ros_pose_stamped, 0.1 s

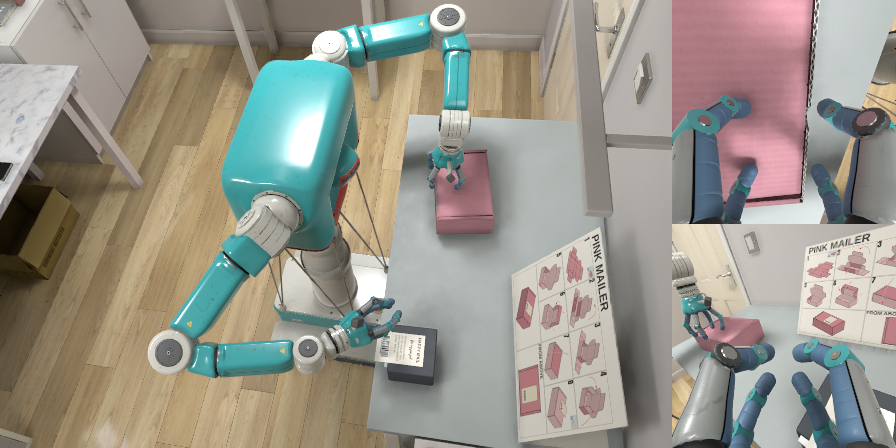R 305 -352 988, 74 66 -13, 27 -47 -84, 27, tips 0 -21 123, 20 0 123, 0 20 123, -20 0 123. L 374 106 893, -7 -2 -100, -59 -81 6, 79, tips 0 47 123, 46 0 123, 0 -46 123, -47 0 123. Base. Camera 425 -821 2160, -21 49 -85, 97 21 -12
right_pose: {position: {x: 0.3049, y: -0.3520, z: 0.9885}, orientation: {x: -0.746, y: 0.105, z: -0.422, w: 0.505}}
right_gripper: {position: 0.0267}
right_thumb: {thumb_x: 0.0000, thumb_y: -0.0205, thumb_z: 0.1228}
right_index: {index_x: 0.0197, index_y: 0.0000, index_z: 0.1227}
right_middle: {middle_x: 0.0000, middle_y: 0.0196, middle_z: 0.1233}
right_ring: {ring_x: -0.0204, ring_y: 0.0000, ring_z: 0.1230}
left_pose: {position: {x: 0.3743, y: 0.1064, z: 0.8932}, orientation: {x: 0.950, y: -0.311, z: -0.033, w: 0.020}}
left_gripper: {position: 0.0795}
left_thumb: {thumb_x: 0.0000, thumb_y: 0.0466, thumb_z: 0.1231}
left_index: {index_x: 0.0464, index_y: 0.0000, index_z: 0.1233}
left_middle: {middle_x: 0.0000, middle_y: -0.0463, middle_z: 0.1231}
left_ring: {ring_x: -0.0468, ring_y: 0.0000, ring_z: 0.1229}
base: {forward: 0.0000, left: 0.0000, turn_left: 0.000}

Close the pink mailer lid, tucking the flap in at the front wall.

right_pose: {position: {x: 0.2752, y: -0.3818, z: 0.9796}, orientation: {x: -0.737, y: 0.112, z: -0.470, w: 0.473}}
right_thumb: {thumb_x: 0.0000, thumb_y: -0.0205, thumb_z: 0.1227}
right_index: {index_x: 0.0201, index_y: 0.0000, index_z: 0.1227}
right_middle: {middle_x: 0.0000, middle_y: 0.0193, middle_z: 0.1228}
right_ring: {ring_x: -0.0205, ring_y: 0.0000, ring_z: 0.1230}
left_pose: {position: {x: 0.3739, y: 0.1070, z: 0.8886}, orientation: {x: 0.949, y: -0.312, z: -0.037, w: 0.023}}
left_gripper: {position: 0.0823}
left_thumb: {thumb_x: 0.0000, thumb_y: 0.0464, thumb_z: 0.1223}
left_index: {index_x: 0.0467, index_y: 0.0000, index_z: 0.1229}
left_middle: {middle_x: 0.0000, middle_y: -0.0493, middle_z: 0.1245}
left_ring: {ring_x: -0.0467, ring_y: 0.0000, ring_z: 0.1230}
base: {forward: -0.0001, left: 0.0000, turn_left: 0.000}
